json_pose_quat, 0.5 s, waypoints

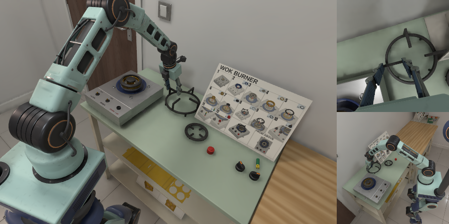R 672 -161 79, 28 -10 -95, -34 -94 0, 62. Base. Camera -206 -373 739, 71 18 -68, 32 -95 7
{"arm": {"position": [0.672, -0.161, 0.079], "rotation": [0.028, 0.973, -0.172, 0.148], "gripper": 0.062}, "base": [0.000, 0.000, 0.000]}

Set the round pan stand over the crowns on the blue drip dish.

{"arm": {"position": [0.668, -0.140, 0.186], "rotation": [0.028, 0.973, -0.172, 0.150], "gripper": 0.053}}
